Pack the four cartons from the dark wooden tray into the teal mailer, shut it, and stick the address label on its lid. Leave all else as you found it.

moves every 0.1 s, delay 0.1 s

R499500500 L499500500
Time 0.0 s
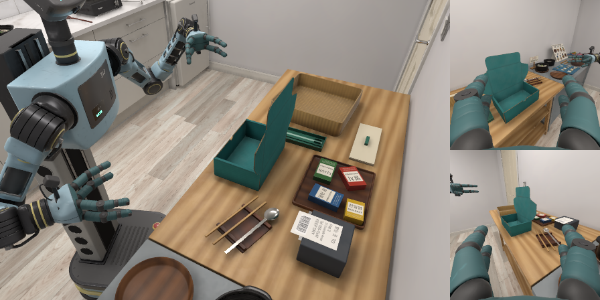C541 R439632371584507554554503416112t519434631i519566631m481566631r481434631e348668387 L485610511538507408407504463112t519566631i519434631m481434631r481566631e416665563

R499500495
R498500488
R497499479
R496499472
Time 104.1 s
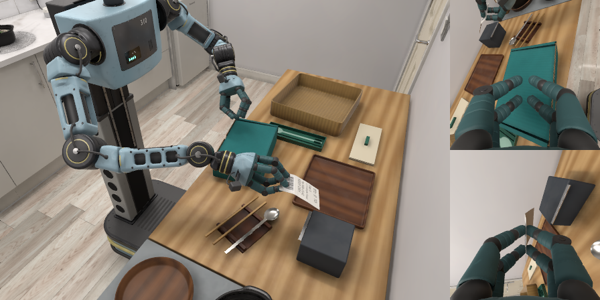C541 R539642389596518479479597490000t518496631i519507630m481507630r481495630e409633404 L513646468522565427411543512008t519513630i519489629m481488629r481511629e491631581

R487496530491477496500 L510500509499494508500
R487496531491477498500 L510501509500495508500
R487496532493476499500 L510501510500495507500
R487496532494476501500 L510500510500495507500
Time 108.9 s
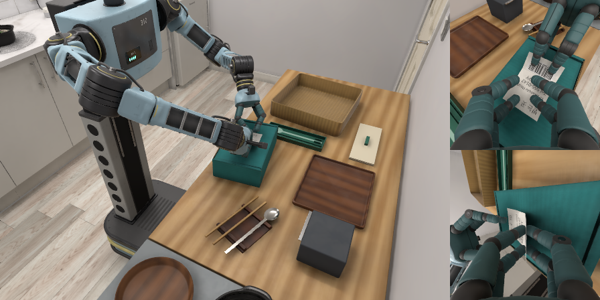C541 R517658446524567571478574437000t518496631i519507630m481507630r481495630e437584399 L524657462514571431402500480017t519517631i519484631m481484631r481517631e492635571

L499510500
hold
hold
L500507501r500500501
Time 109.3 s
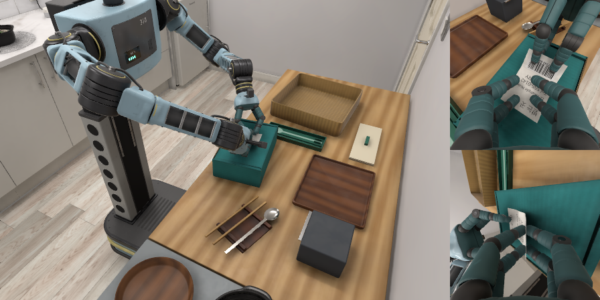C541 R517658446524567570478574437000t518496631i519507630m481507630r481495630e437585399 L524658462515570430402501480017t519517631i519484631m481484630r481516630e491636571

Lm500499501
hold
Rt500505497i500494497m500494497r500506497
R499500499t500501500i500501500m500499500r500499500 Lm500499502
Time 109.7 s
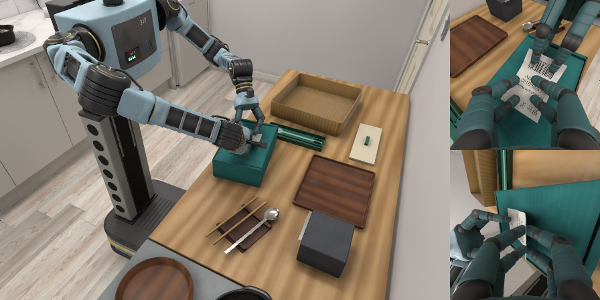C541 R517658446524567570478575437000t518496631i519507630m481507630r481495630e437585399 L524658462515570430402501480017t519517631i519484631m481484630r481516631e491636571

R499500498t500498500i500502500m500502500r500498500
Rt500496500i500504500m500504500r500496500
R499499498t500489500i500510500m500510500r500491500
Rt500489500i500511500m500510500r500490500
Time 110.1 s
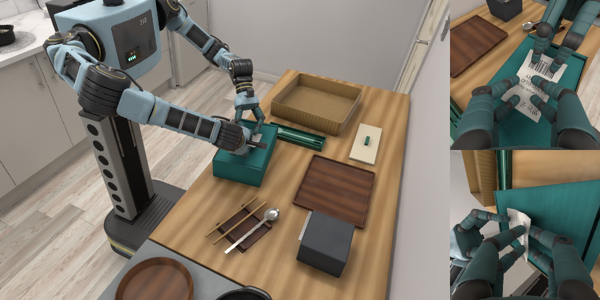C541 R517658446524567571478575437001t518493631i519510630m481510631r481492631e436585399 L524658462515570430402501480017t519517631i519484631m481484631r481517631e491636571

R499499498t500493500i500511500m500505500r500493500
R499499497i500509500m500501500 Lm500497502
hold
R499500496m500499500
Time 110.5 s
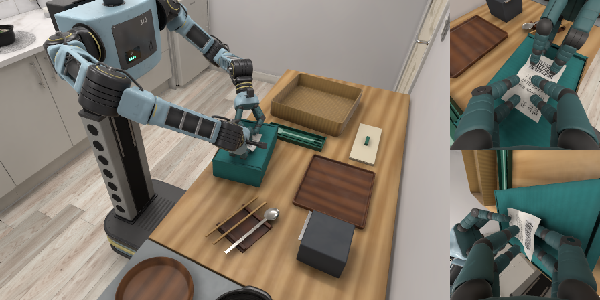C541 R516658446524567571478575437020t518484631i519520631m481517631r481484631e436585399 L524658462515570430402501480017t519517631i519484631m481485631r481517631e491636571

R499500495
Ri500503500 Lm500496502
R499499495i500502500
Ri500501500
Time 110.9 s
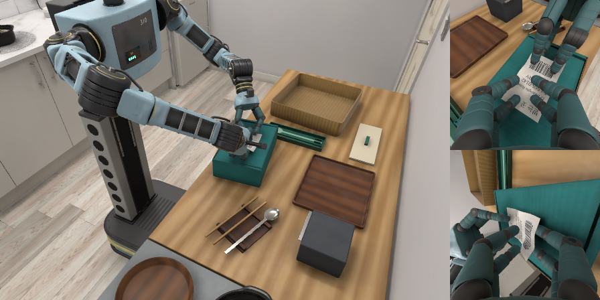C541 R516658445524567571478575437022t518484631i519522631m481517631r481484631e436585399 L524658462515570430402501480017t519517631i519484631m481485631r481517631e491636571

R499499498i500494500 Lm500495502
R499500499i500493500
hold
hold
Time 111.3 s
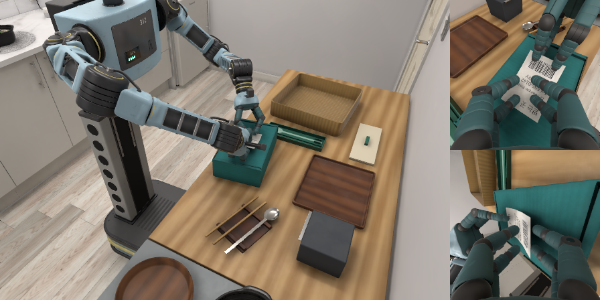C541 R516658444524567571478574437018t518484631i519518631m481516631r481484631e436585399 L524658462515570430402501480017t519517631i519484631m481484631r481516631e491636571

Lm500495502
hold
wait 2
Lm500494502
R501500500 Lr500500499
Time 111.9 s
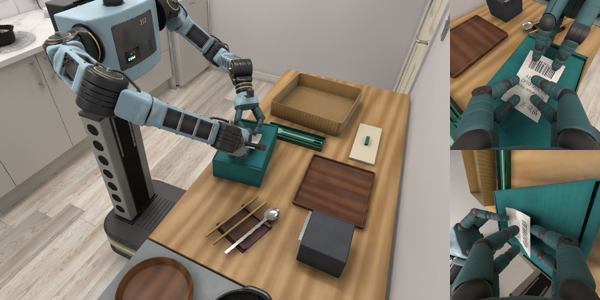C541 R516658444524567571478574437016t518484631i519516631m481516631r481484631e436585399 L524658462515570430402501480017t519517631i519484631m481484631r481516631e491636571

hold
hold
R501500501
hold
hold
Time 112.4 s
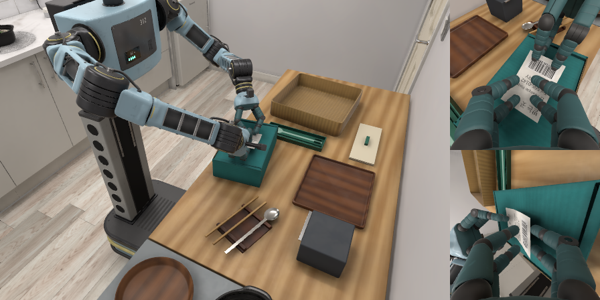C541 R516658444524567571478574437016t518484631i519516631m481516631r481484631e436585399 L524658462515570430402501480017t519517631i519484631m481484631r481516630e491636571

Lm500493503r500500501
R499500495
R496500488
R492497477 L500503500
R488490468 L500494499
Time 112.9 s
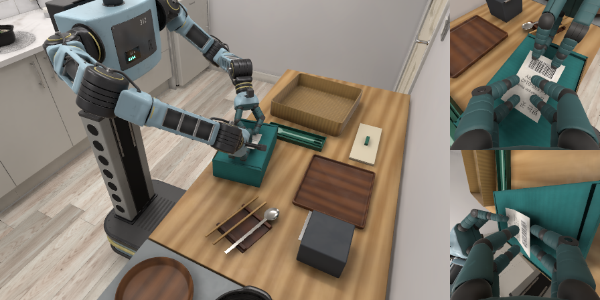C541 R516658442524567570478574437016t518484631i519516631m481516631r481484631e435585398 L523658462515570430402501480017t519517631i519484631m481484631r481516631e491636571

R486480460 L498490493
R484470456 L494489483
R483465455 L491494478m500501499
R482463456 L490501481m500504498
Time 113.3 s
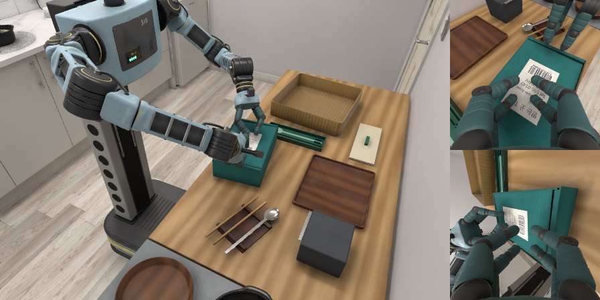C541 R512653430524567570478575437016t518484631i519516631m481516631r481484631e429583394 L523656459514571431402500480017t519517631i519484631m481478633r481516631e492635568

R485468462 L493508488m500505498
R489475472 L497513495
R493484483 L499512499
R497491492 L500508501
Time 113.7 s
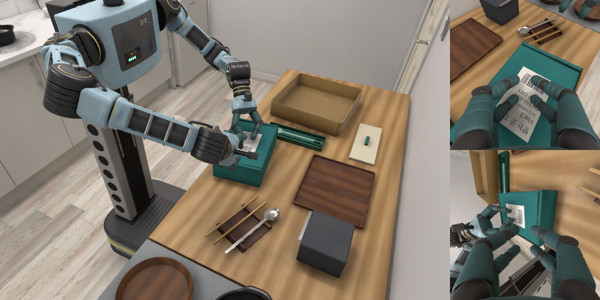C541 R507642416524567570478575437016t518484631i519516631m481516631r481484631e422579391 L521658454514571431402500480017t519517631i519484631m481482632r481516631e492636564

hold
R500499500
L500501502
L500491502
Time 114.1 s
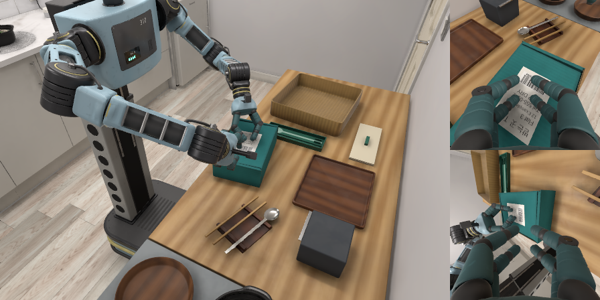C541 R506640414524567571478575437016t518484631i519516631m481516631r481484631e422579391 L521658454515570430402501480017t519517631i519484631m481483631r481516631e491636564

L498483498e503497493
L496478492e504496487
L492483485e502497481
L490492477e501498476
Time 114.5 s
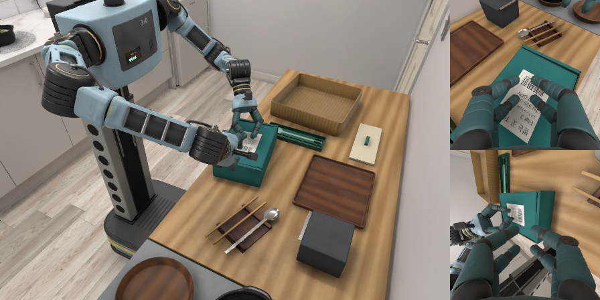C541 R507640414524567571478574437016t518484631i519516631m481516631r481484631e422579391 L521655453514571431402500480017t519517631i519484631m481483631r481516631e492635562

L491504478e498501478
L494514484
L497520493
L499520499
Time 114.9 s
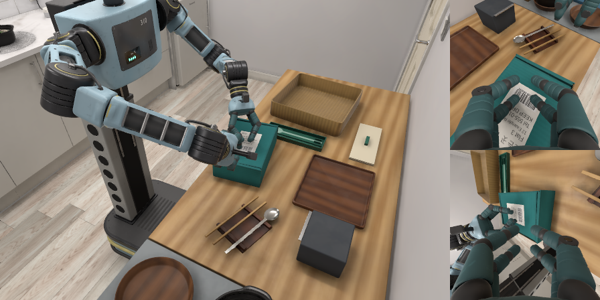C541 R506640414524567571478575437016t518484631i519516631m481516631r481484631e422579391 L518654445514571431402500480017t519517631i519484631m481483631r481516631e492635555

L499514502
L499507502
hold
hold
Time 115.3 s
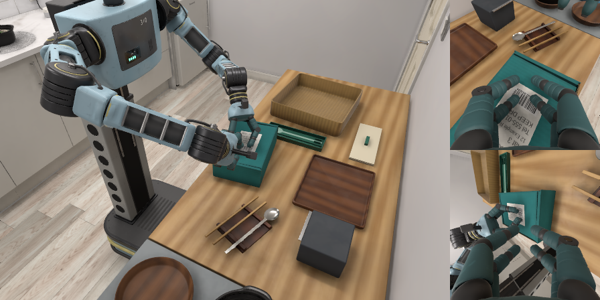C541 R506640414524567571478574437016t518484631i519516631m481516631r481484631e422579391 L518658445515570430402501480017t519517631i519484631m481483631r481516631e491636556

hold
Rt500494500i500506500m500506500r500493500 L500494502t500506500i500493500m500494500r500507499
Rt500486500i500514500m500514500r500485500 L499482504t500514500i500486500m500484500r500517499
L498467513m500481500
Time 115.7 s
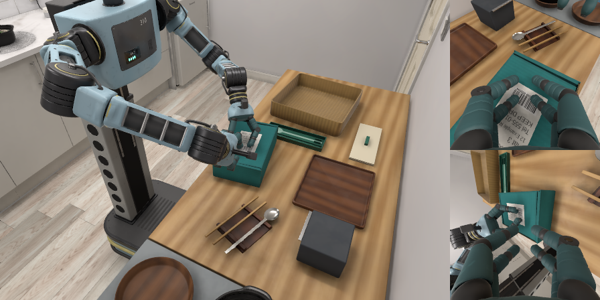C541 R506640414524567571478575437021t518481631i519519631m481519631r481481631e422579391 L518658445515571431402501480022t519520631i519481631m481481631r481519631e491636556

Rt500491500 L495457524i500491500m500489500r500510500
L492455537t500503500m500497500r500503500e507492524
Ri500502500 L490458543i500498500e506493528
L492466539m500502500r500499500e504494526
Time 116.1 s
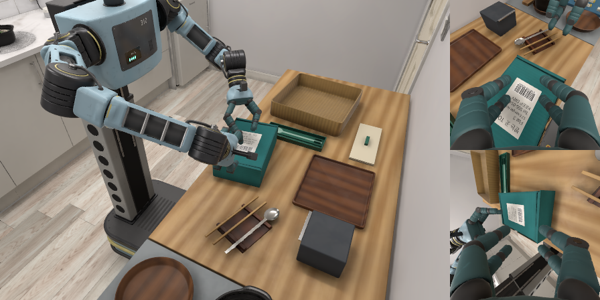C541 R506640414524567571478575437044t518470631i519530631m481530631r481470631e422579391 L517645453515570431402500480044t519530631i519470631m481468631r481531631e494634560

L494475530
L496485517
hold
L498497503
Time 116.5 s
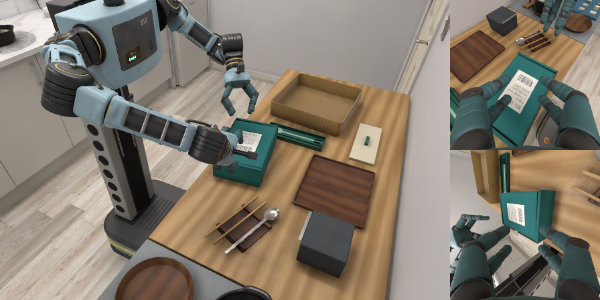C541 R506640414524567571478575437044t518470631i519530631m481530631r481469631e422579391 L515637462514570431402500480045t519531631i519470631m481469631r481531631e495632568

hold
hold
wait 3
R498499502
hold
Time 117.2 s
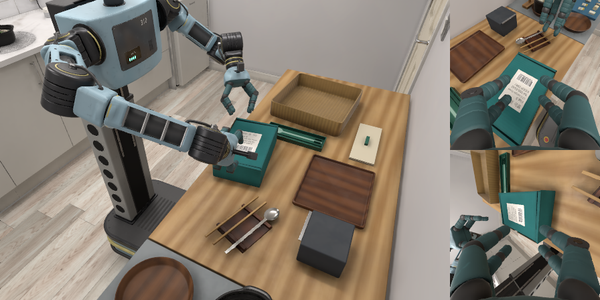C541 R506640414524567571478575437044t518470631i519530631m481530631r481469631e422579391 L515636462514571431402500480045t519531631i519470631m481469631r481531631e495632568

hold
R499499501
hold
hold
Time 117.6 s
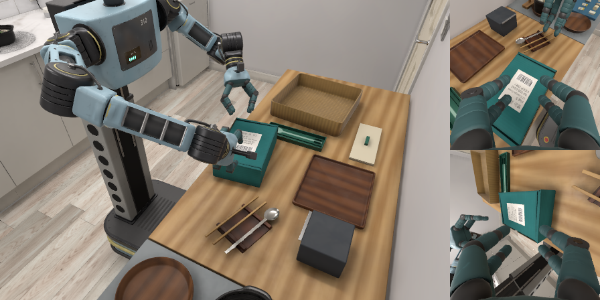C541 R506640414524567571478574437044t518470631i519530631m481530631r481469631e421579391 L515636462514571431402500480045t519531631i519470631m481469631r481531631e495632568

hold
hold
hold
hold
